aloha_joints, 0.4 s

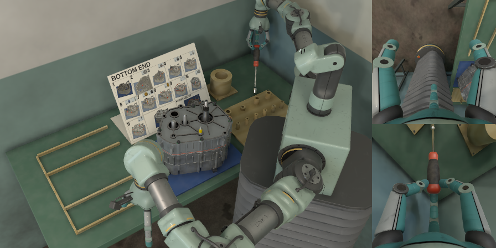R joints 104 81 -118 36 -108 111 116, 292 -754 152, -4 16 -99, 95 -31 -9, 23, tips 0 -19 146, 17 9 146, -18 10 146. L joints 117 67 -97 111 -120 128 -12, 409 367 313, 0 0 -100, 98 -19 0, 142, tips 0 82 146, 71 -41 147, -71 -41 147. Torso joints 350. Base. Camera 133 954 1295, 20 -68 -70, -96 -29 0
[2.040, 1.165, -1.690, 1.937, -2.088, 2.241, -0.203, 1.00, 0.000, 0.082, 0.146, 0.071, -0.041, 0.147, -0.071, -0.041, 0.147, 1.812, 1.412, -2.057, 0.637, -1.891, 1.946, 2.027, 0.16, 0.000, -0.019, 0.146, 0.017, 0.009, 0.146, -0.018, 0.010, 0.146, 0.350, 0.000, 0.000, 0.000]

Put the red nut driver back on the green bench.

[2.040, 1.165, -1.690, 1.937, -2.088, 2.241, -0.203, 1.00, 0.000, 0.082, 0.147, 0.071, -0.041, 0.147, -0.071, -0.041, 0.147, 1.670, 1.435, -2.010, 0.715, -1.794, 1.587, 2.244, 0.05, 0.000, -0.017, 0.145, 0.012, 0.008, 0.144, -0.013, 0.009, 0.144, 0.350, 0.000, 0.000, 0.000]
